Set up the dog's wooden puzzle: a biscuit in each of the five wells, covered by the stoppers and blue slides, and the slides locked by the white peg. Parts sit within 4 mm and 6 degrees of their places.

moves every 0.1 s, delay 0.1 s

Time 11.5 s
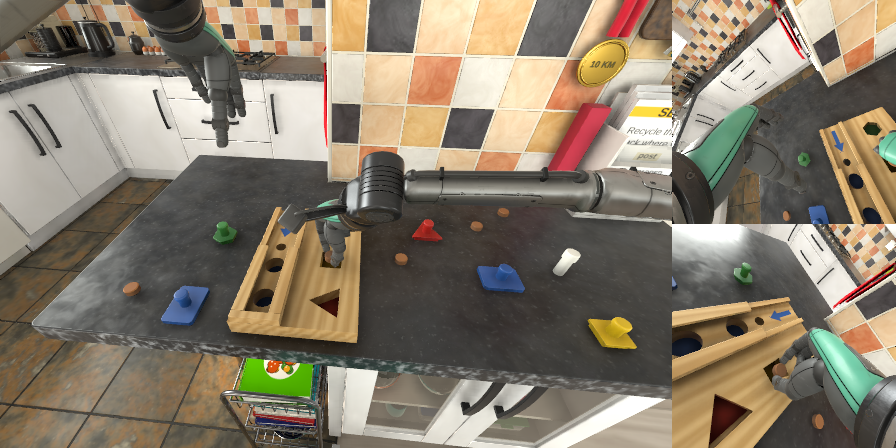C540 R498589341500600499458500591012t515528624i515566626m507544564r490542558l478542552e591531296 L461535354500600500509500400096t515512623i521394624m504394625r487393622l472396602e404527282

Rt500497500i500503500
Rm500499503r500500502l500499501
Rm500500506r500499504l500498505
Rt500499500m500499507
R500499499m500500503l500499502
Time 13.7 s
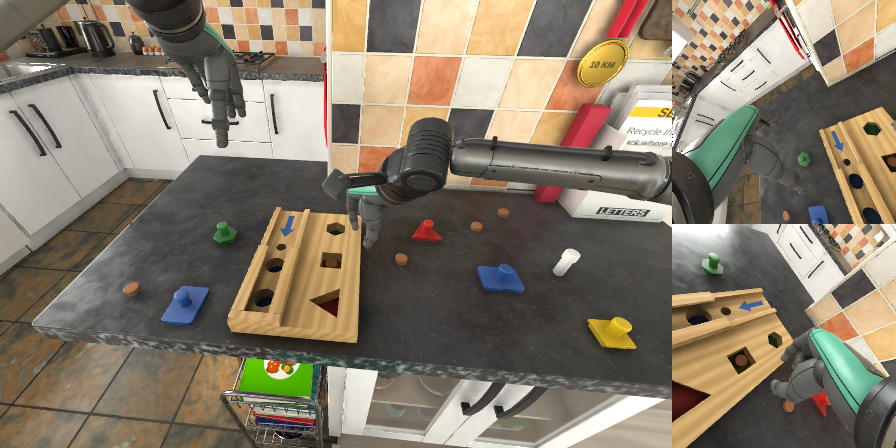C540 R517581348500600500465500594021t515522624i515572626m506543574r490540566l479539559e602529288 L461535354500600500509500400096t515512623i521394624m504394625r487393622l472396602e404527282

R550500520500506500500e522500479
R550500520500506500500e519501480
R551501520500506500500
R551500521501507500500
R551500520501507499500
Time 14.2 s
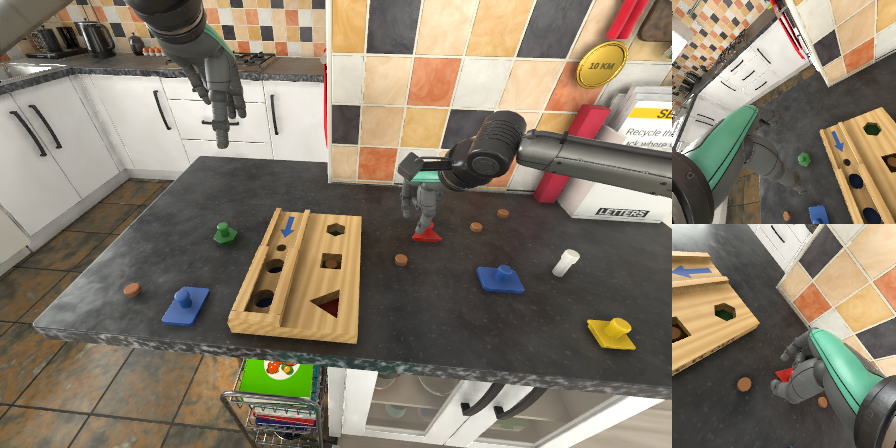C540 R543582359500600500475500597021t515522624i515572626m506543574r490540566l479539559e612530278 L461535354500600500509500400096t515512623i521394624m504394625r487393622l472396602e404527282

R551500520500506499500
R551500520500506500500
R550501520500506500500
R550502520500506500500e504498494
R545506518500506499500
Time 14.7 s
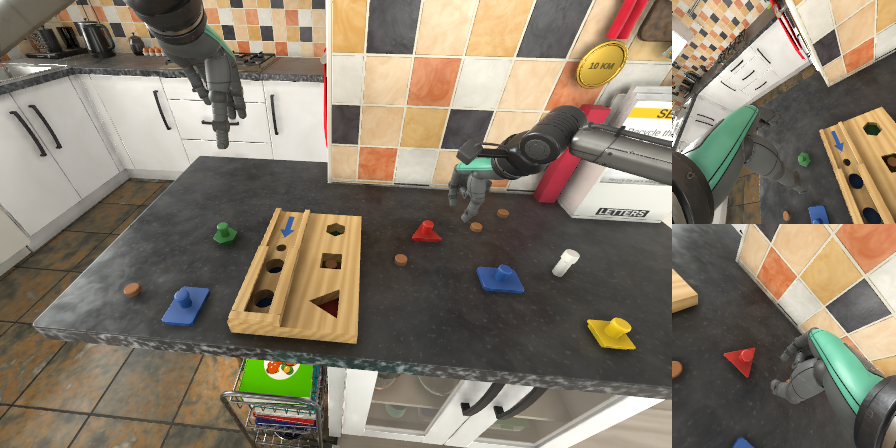C540 R569583369500600499486501599021t515522624i515572626m506543574r490540566l479539559e616531272 L461535354500600500509500400096t515512623i521394624m504394625r487393622l472396602e404527282

R539509516501505499500
R524513510501503500500
R511513505501502500500
R503509501
R500504500
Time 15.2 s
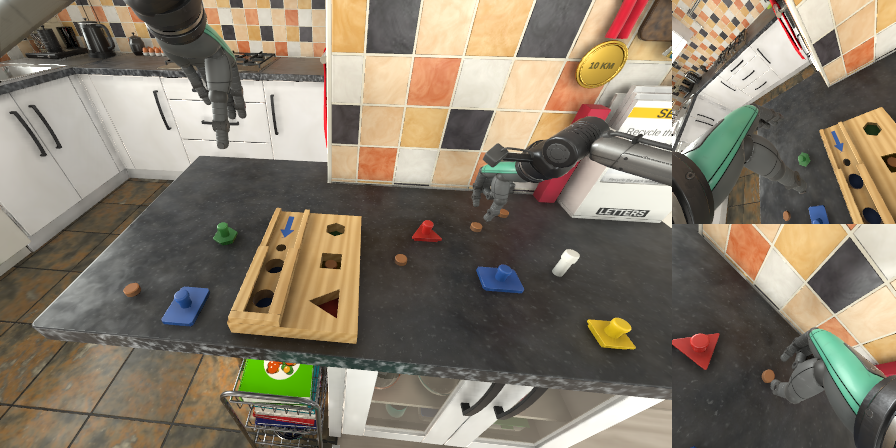C540 R580588374500600500491500600021t515522624i515572626m506543574r490540566l479539559e616533272 L461535354500600500509500400096t515512623i521394624m504394625r487393622l472396602e404527282

hold
R499500499
R500500499
hold
R500500500
R500505499
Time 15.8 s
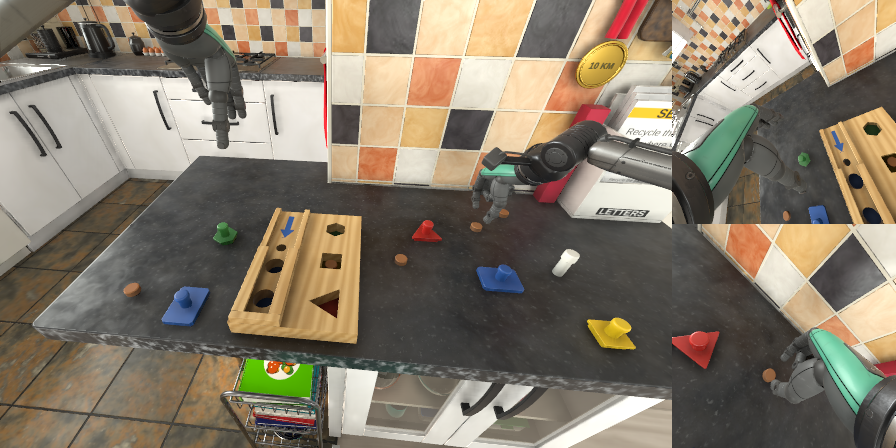C540 R580589374500600501491500600021t515522624i515572626m506543574r490540566l479539559e616533272 L461535354500600500509500400096t515512623i521394624m504394625r487393622l472396602e404527282

R500510498499500500500
R500516498
R500518499t500502500i499497500
R500517499t500505499i500495499
R500512500t500502500i500498500
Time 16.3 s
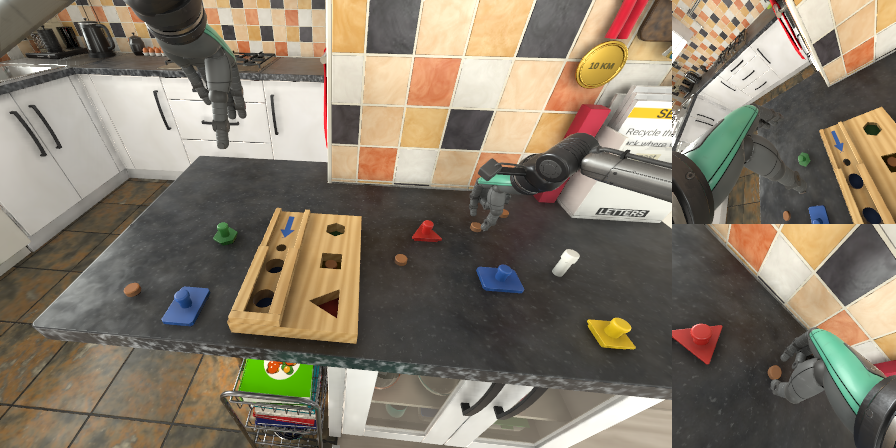C540 R580595373500600500491501600019t515523624i515571626m506543574r490540566l479539559e616535272 L461535354500600500509500400096t515512623i521394624m504394625r487393622l472396602e404527282

R500507500
hold
hold
Rt500502500i499496500
Rt501504500i500494500
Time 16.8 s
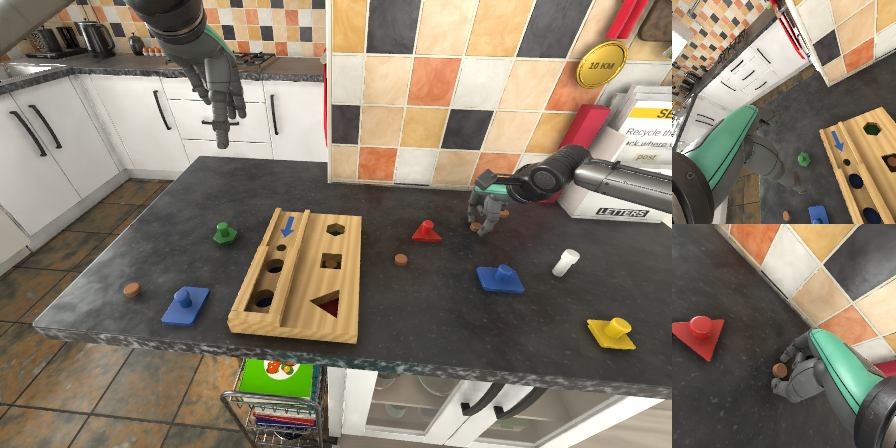C540 R580598373500600500491500600017t515525624i515570626m506543574r490540566l479539559e616535273 L461535354500600500509500400096t515512623i521394624m504394625r487393622l472396602e404527282

Rt500504500i500493500
Rt500504500i500493500
Rt500504500i501493500
Rt500503499i500495498
Rt501507498i501492497m500500498r500500498l500500498
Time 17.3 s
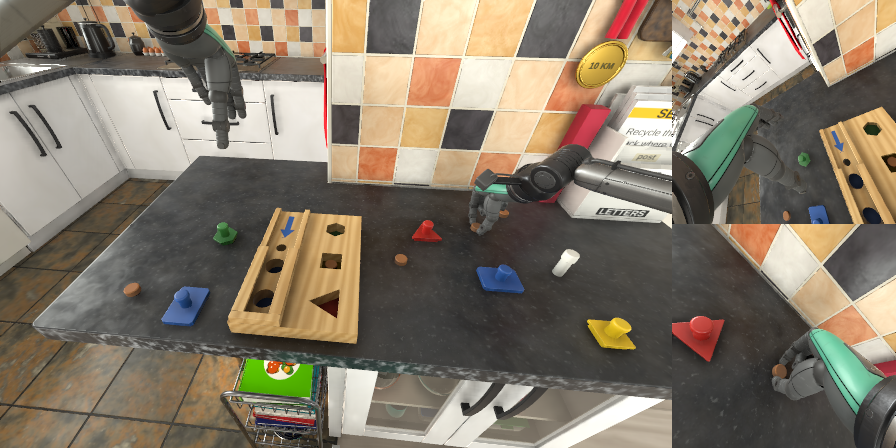C540 R580598373500600500491500600011t515527625i515563626m506543574r490540566l479539559e616535273 L461535354500600500509500400096t515512623i521394624m504394625r487393622l472396602e404527282

Rt501509498i501492497m500500497r500500497
R500498500t501511498i501492498l501500497
R500492499m500500497r500500497
R497484499m500500497r500500497l501501498
R486475498500498500500t501509497i502491497m500500497l500500498
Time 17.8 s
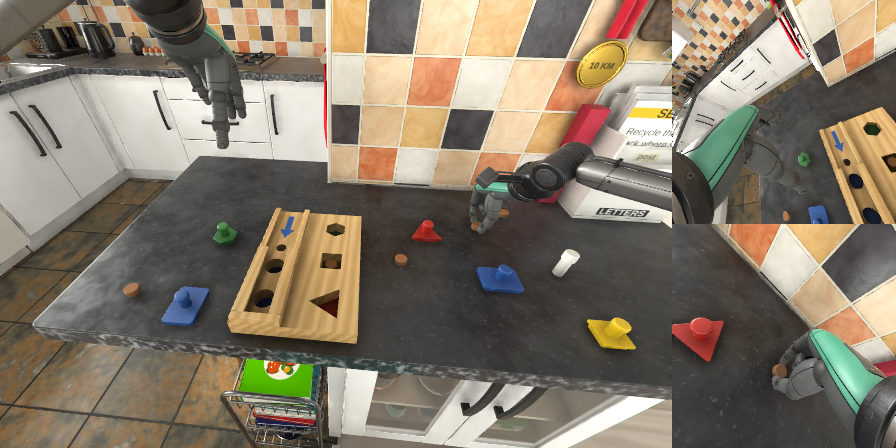C540 R580595373500600500491500600009t515529625i515563626m506544570r491540562l479540556e616535272 L461535354500600500509499400096t515512623i521394624m504394625r487393622l472396602e404527282

R473471497500497500500m500500497r500500497l500500498
R459476494500496500500e494491509
R450483493500495500500t501508498m500500497r500501497l500501498e491492513
R445490493500495500500e488494516
R444493493500495500500m500500497l500501498e485496519
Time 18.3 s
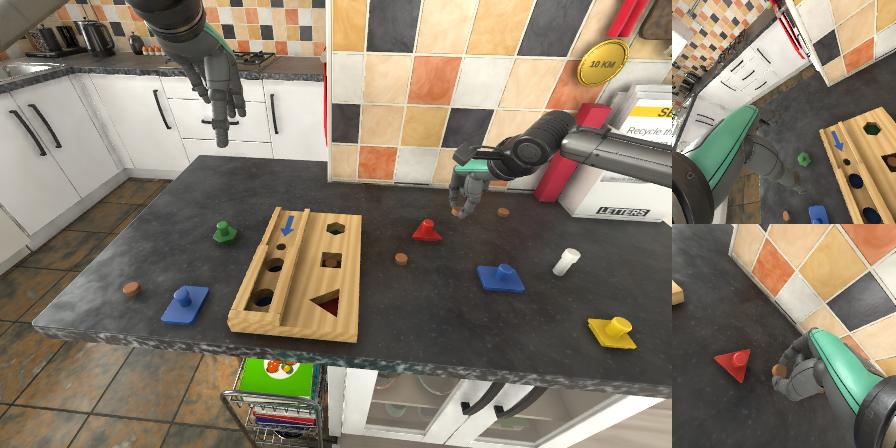C540 R560584370500600500484500599010t515528624i516562625m506544566r491541558l479541553e613531277 L461535354500600499509499400096t515512623i521394624m504394625r487393622l472396602e404527282

R445495493500495500500t501509498r499501499e483496520
R445496492499494500500e480495521
R445494493500494500500m500501499r499501499l500501499
R444494492500495501500
R444497491500495501500
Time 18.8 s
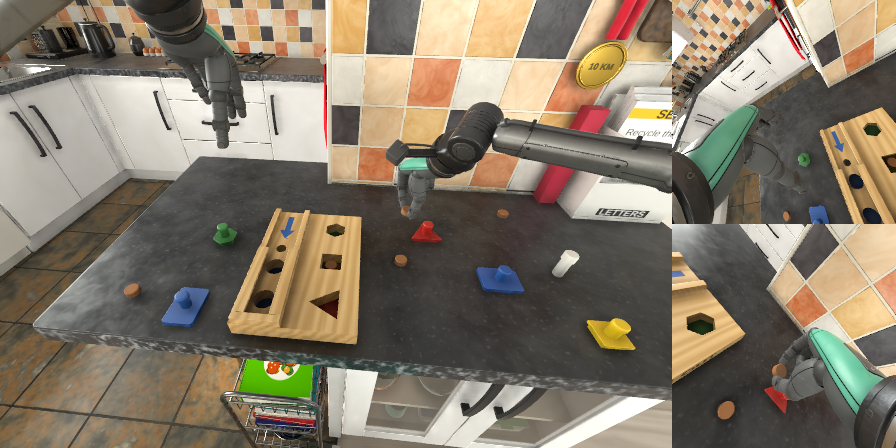C540 R531583367500600500475500597010t515528624i516562625m506544563r490542556l478542551e602529288 L461536354500600499509499400096t515512623i521394624m504394625r487393622l472396602e404527282

R445495493500495500500m500501499r500501499e471496522
R445495494500495500500e469494521
R448497493500495500500e467496520
R456501494500496500500e472499515
R467505495501497501500e478501511
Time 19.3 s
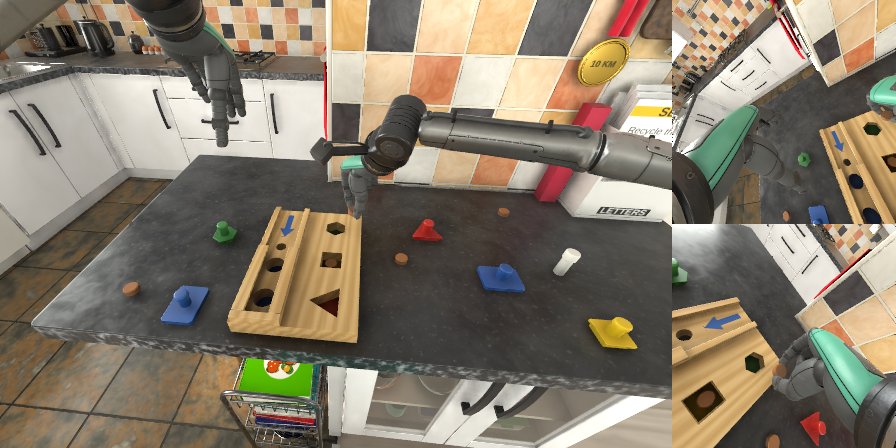C540 R505581363500600499467501594011t515528624i516562625m506545562r490543556l478542551e587527297 L461535354500600500509500400096t515512623i521394624m504394625r487393622l472396602e404527282

R482509497
R494510499500499500500
R500508500
hold
hold
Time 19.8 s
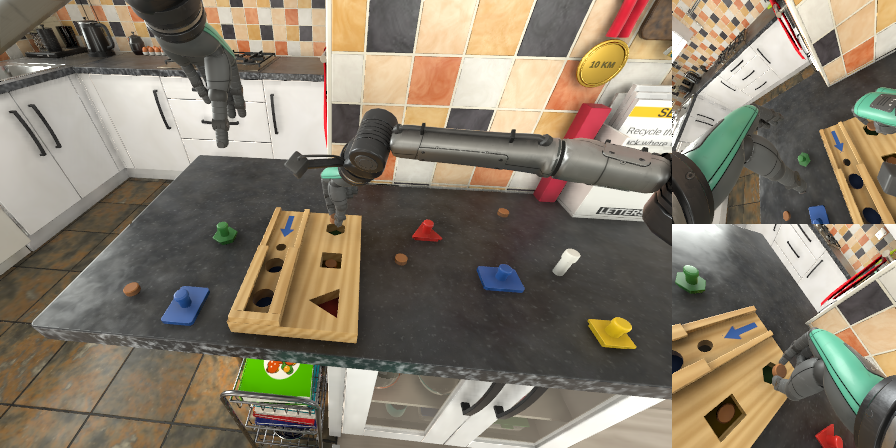C540 R500585363500600499465501594011t515528624i516562625m506545562r490543556l478542551e583529299 L461535354500600499509499400096t515512623i521394624m504394625r487393622l472396602e404527282

hold
R501505501t501508498i500492498
R501511502t502507499i500494499m500499501r500500501l500500501
R500513502t501506499i500495499m500499502r500500502l501499501
R500510501t501505499m500499503l501499502
R500506500t500504499m500500503r500499502l501499502
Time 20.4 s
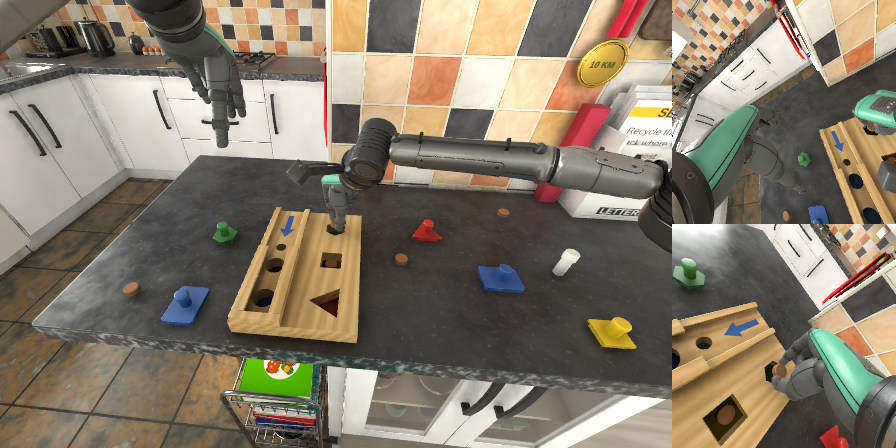C540 R500589363500600500465501594010t516529624i515563626m506544564r490542557l478541552e583531299 L461535354500600500509500400096t515512623i521394624m504394625r487393622l472396602e404527282

R500503500t500503499i500496499m500500502
Rt500501500i500499500m500500499r500500499l500500499
Rt501500500i500501500m500500498
Rt500499500i500502500
Rt500499500i500503500
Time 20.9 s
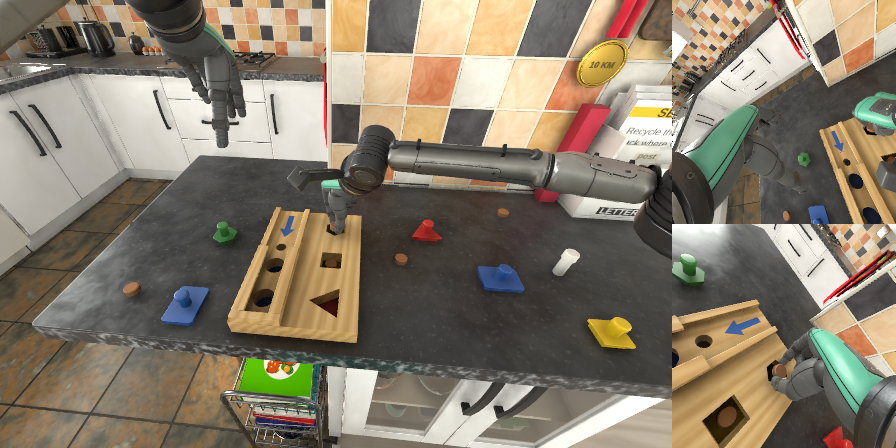C540 R500590364500600500465500594012t516527624i515563626m506544564r490542557l478541552e583531300 L461535354500600500509500400096t515512623i521394624m504394625r487393622l472396602e404527282

Rt500498500i500503500
Rt500497500i499505500
Ri499506500
Rt500499500
Rt500501500i500504500
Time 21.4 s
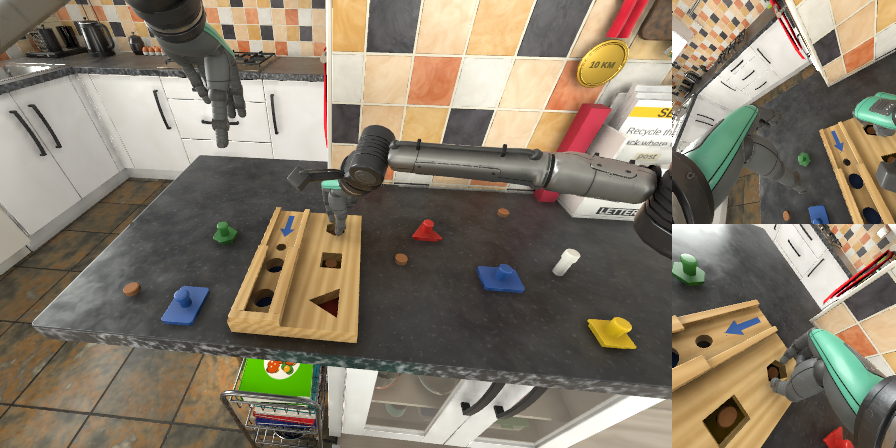C540 R500590363500600500465500594018t516524624i515568625m506544564r490542557l478541552e583531300 L461535354500600500509500400096t515512623i521394624m504394625r487393622l472396602e404527282

hold
R500495500
R500491499
R500487499m500500503r500500502l500500502
R500488499t499500500i500499500m500500506r500499504l500499504
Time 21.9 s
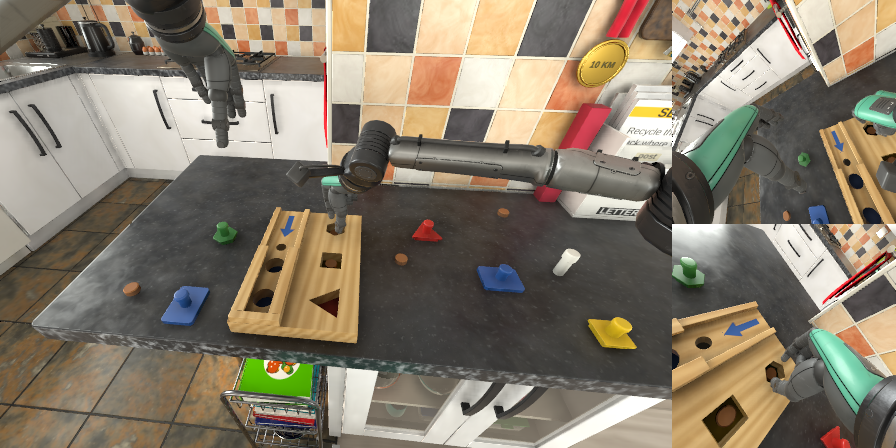C540 R500587363500600500466500594018t516525624i515571625m506544564r490542557l478541552e583530299 L461535354500600500509499400096t515512623i521394624m504394625r487393622l472396602e404527282

R500492500i500498500m500500506r500499503l500499503
Rm500500506r500497504l501498503
Rm500500505r500498503l501499503
Rm500499503r500499503l501499503
R501499499t500497500i500502500m500500502r500500502
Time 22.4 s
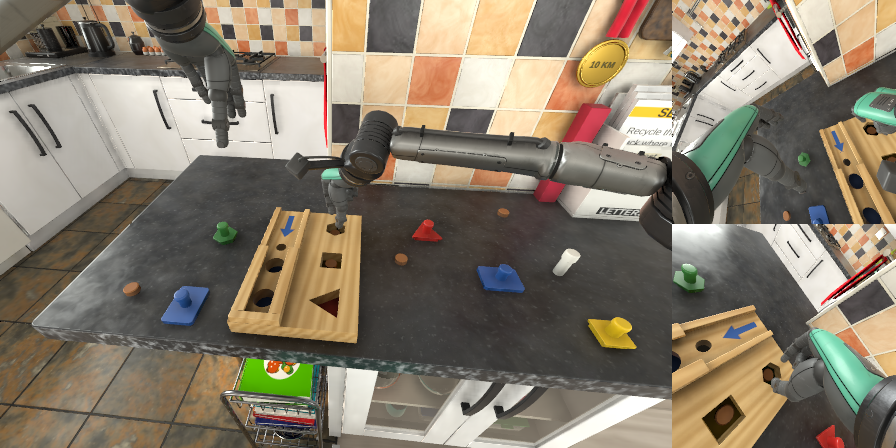C540 R500585363500600500465500594017t515525624i515570625m506543573r490539563l479539558e583529299 L461535354500600500509500400096t515512623i521394624m504394625r487393622l472396602e404527282

R505496497500499500500l500500502
R513493494500497500500r500501501
R526495487500494500500m500500501r500501501
R538499481500491500500r500501501e540499477
R547503477500490501500e545501470
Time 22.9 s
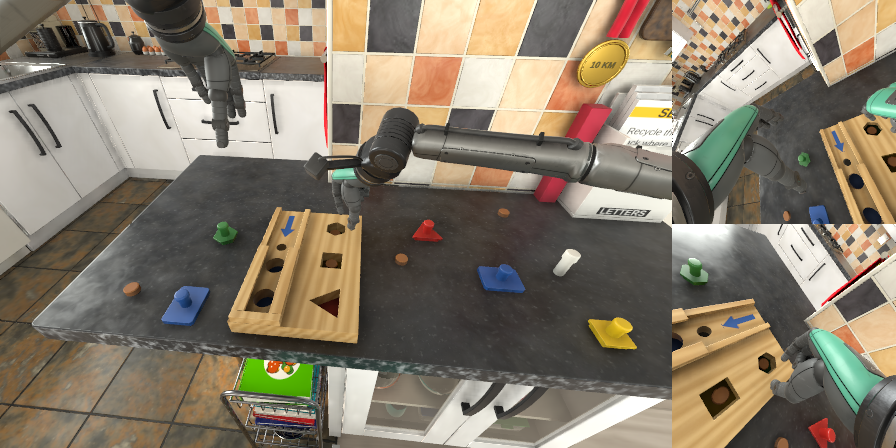C540 R510584359500600500458500591021t515522624i515572625m506543574r490540565l479539559e594529294 L461535354500600499509499400096t515512623i521394624m504394625r487393622l472396602e404527282

R549505475500489501500r500500501e546503464
R547507476499489500500
R541508479499490500500
R528509486499493500500
R515510492500496500500
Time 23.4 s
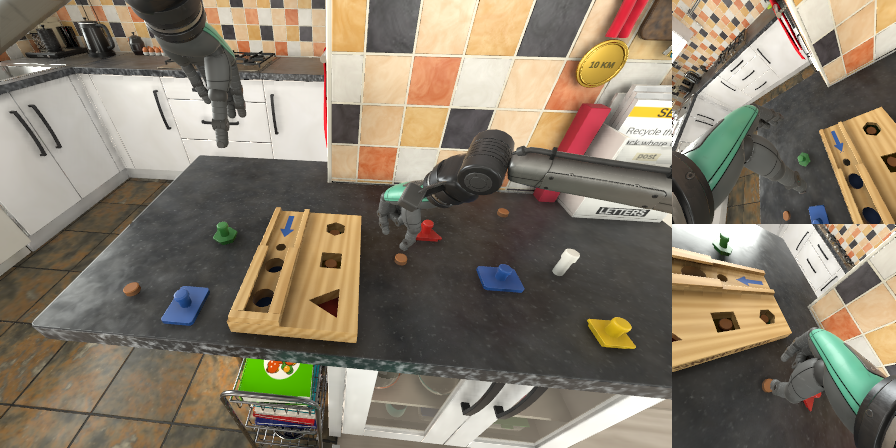C540 R531587348499600500444499583021t515522624i515572625m506543574r490540566l479539560e612532277 L461535354500600500509500400096t515512623i521394624m504394625r487393622l472396602e404527282

R506507497
R502504499
hold
hold
hold
R501504501
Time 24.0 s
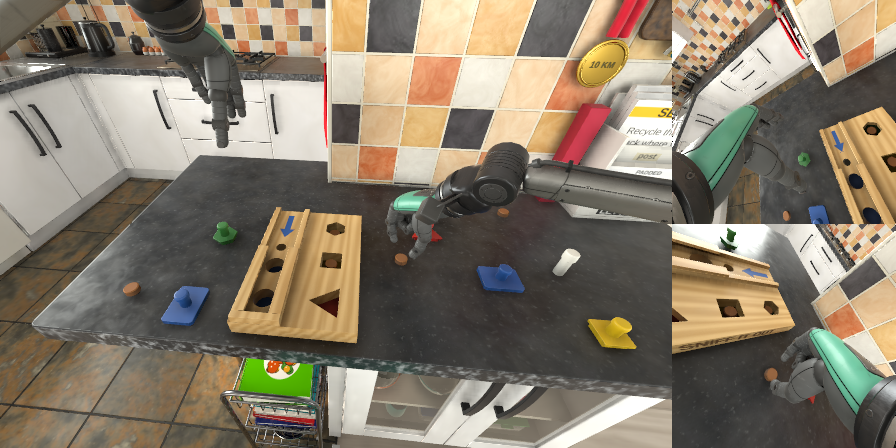C540 R533589347500600500443500582021t515522624i515572625m506543574r490540566l479539560e614532276 L461535354500600500509500400096t515512623i521394624m504394625r487393622l472396602e404527282

R501510501
R501515500499500499500
R501517500t500502500i500497500
R501516500500500500500t500505499i500495499m500500499r500500499
R500512500t500502500i500498500m499500500r499500500
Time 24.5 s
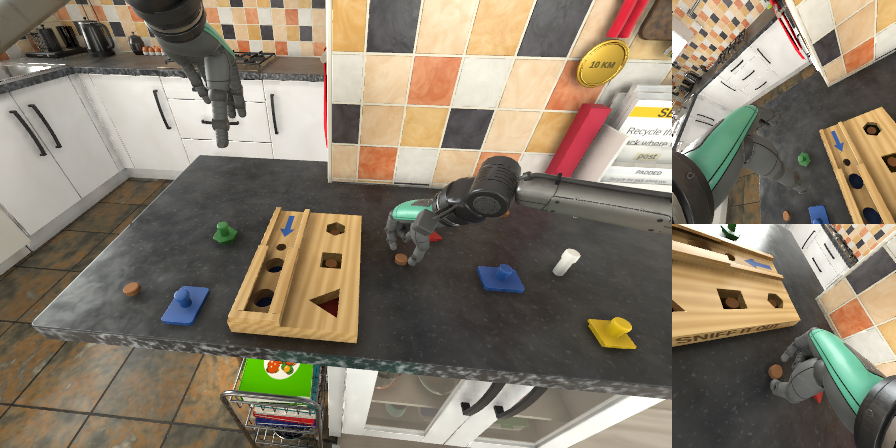C540 R533596348500600500443501582018t515524624i515570625m506543574r490540566l479539560e613534277 L461535354500600500509500400096t515512623i521394624m504394625r487393622l472396602e404527282

R500507499t500504499i500497499
Rt500499500i500501500m500500501
hold
Rt500500501i500499501r501500500
Rt500503501i500497501
Rt500504500
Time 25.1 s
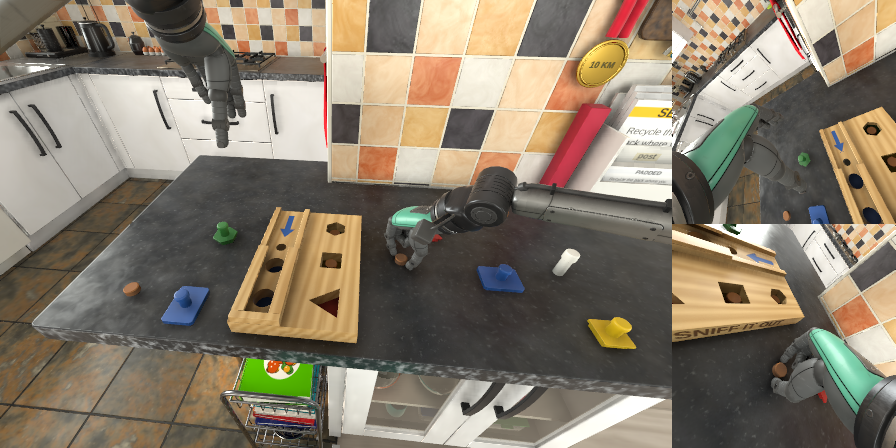C540 R533598348500600500443500582015t515526625i515568626m506543575r490540566l478539560e613535277 L461535354500600500509500400096t515512623i521394624m504394625r487393622l472396602e404527282

Rt500506500i500494500
Rt499505500i500493500
Rt500504500i501492500
Rt500503499i500494498m500500499
Rt501508497i501490496m500500497r500500498l501501498
